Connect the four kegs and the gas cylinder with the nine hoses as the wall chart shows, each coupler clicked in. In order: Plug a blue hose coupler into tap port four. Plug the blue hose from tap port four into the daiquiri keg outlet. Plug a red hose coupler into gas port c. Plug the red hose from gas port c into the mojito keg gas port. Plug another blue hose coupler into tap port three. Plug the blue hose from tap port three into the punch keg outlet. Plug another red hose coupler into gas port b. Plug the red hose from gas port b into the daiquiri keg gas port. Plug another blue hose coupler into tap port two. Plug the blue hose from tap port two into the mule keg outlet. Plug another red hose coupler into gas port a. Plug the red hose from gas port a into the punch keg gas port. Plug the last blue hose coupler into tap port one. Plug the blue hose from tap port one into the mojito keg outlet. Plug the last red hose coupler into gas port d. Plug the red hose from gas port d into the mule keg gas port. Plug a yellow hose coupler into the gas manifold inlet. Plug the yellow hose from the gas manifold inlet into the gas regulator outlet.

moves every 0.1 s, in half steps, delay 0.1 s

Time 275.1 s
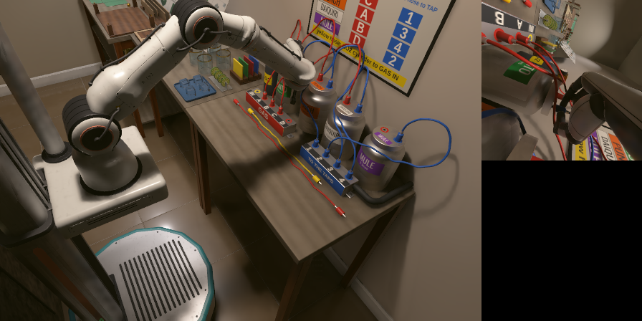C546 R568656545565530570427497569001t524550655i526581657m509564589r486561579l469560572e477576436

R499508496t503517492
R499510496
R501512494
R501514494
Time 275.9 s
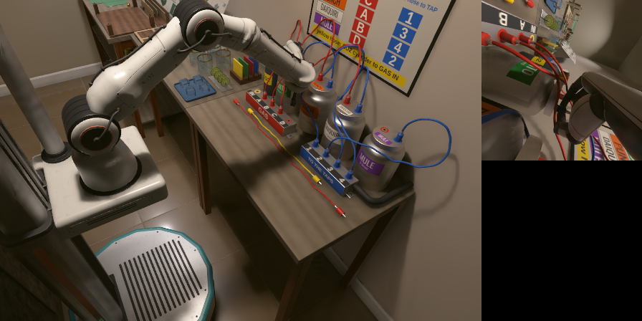C546 R568658544565529570427497569001t523551654i526582657m509564589r486561579l469560572e478577436

R502526493
R501522494
R502522496
hold
hold
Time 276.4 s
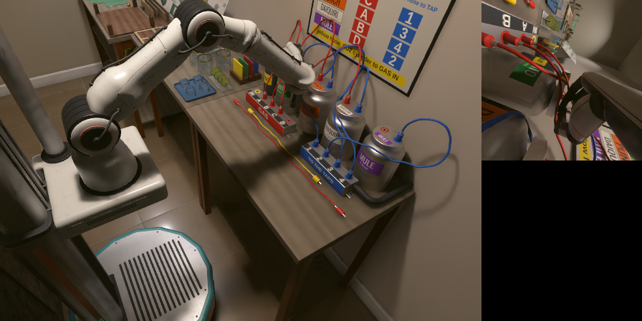C546 R568659544565529570427497569001t522551654i525582657m509564589r486561579l469560572e478578436

R500508497t504514494i503484492m500500501r500499501l501499501
R499498498t503505497i501494495m500499507r500500504l500500504
R497498497t502495500i499505498m499498512r500499508l501497509
R494496492t502492501i499509499m499501511r500497508l501497507
R485494481t502491502i499509500m500500508r500498506l501498505
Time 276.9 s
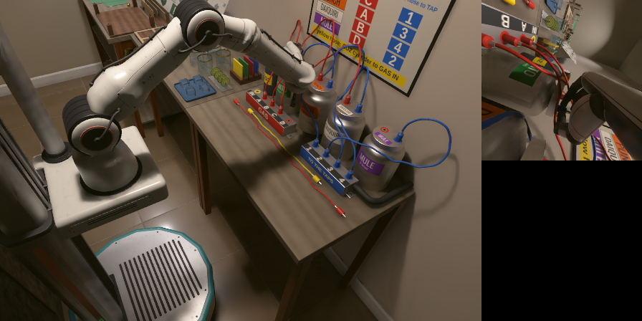C546 R568659544565530570428497569004t524548653i525585656m509562598r486560585l469558578e478577436

R475490472t501493501i499507501m500499505r500500504l500500502
R468488464t500496500i499502500m500500502r500500503l500500502
R461488454t500499500i500499500m500500502r500500503l500500502
R454488437t499502500l501500502
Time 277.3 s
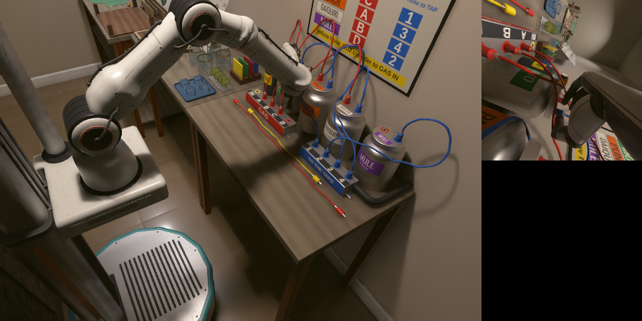C546 R563657538565530570428497569016t525540655i524593656m509562604r486559591l469557582e474569432

R449488420500500500500t500502500r500499502l501500502
R449488410t500502500l501499501
R447488409r500499501l500499501
R447488409r500499501
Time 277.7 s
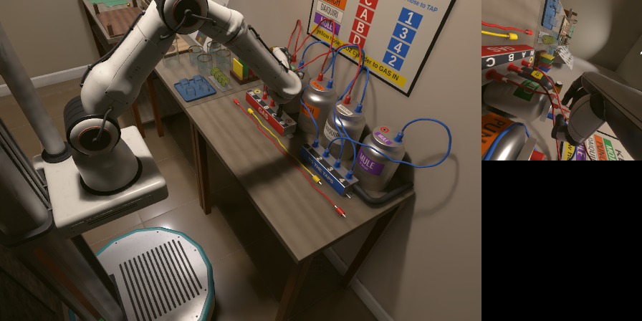C546 R551655521565529570428497569014t524542655i524592656m509562605r486558593l470556584e467559423

R446488410
R446488410
R446488410l501500500
R447488412
